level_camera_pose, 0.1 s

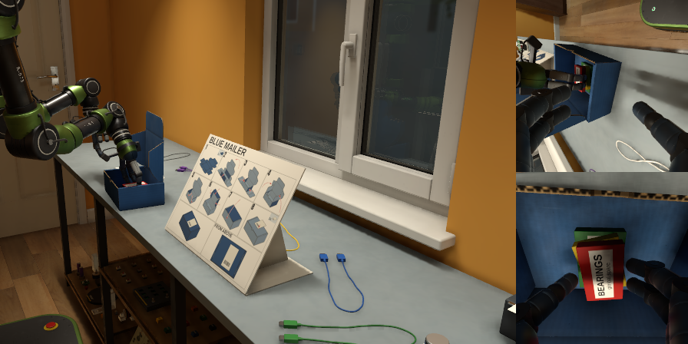R -405 479 1503, 15 98 12, -60 0 80, 51, tips 0 -35 145, 12 34 147, -12 34 146. L -562 394 1662, 43 64 -63, -35 77 53, 66, tips 0 42 145, 12 -41 147, -12 -41 146. Base. Camera 533, 1 28 96, 100 -2 0
R399620626515598512440500580051t500500500i500500500m500500500 L359599666543564437465577553066t500500500i500500500m500500500 B500500500

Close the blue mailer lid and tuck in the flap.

R399606622507597525439484578052 L370588666564556447461583540069t500502500
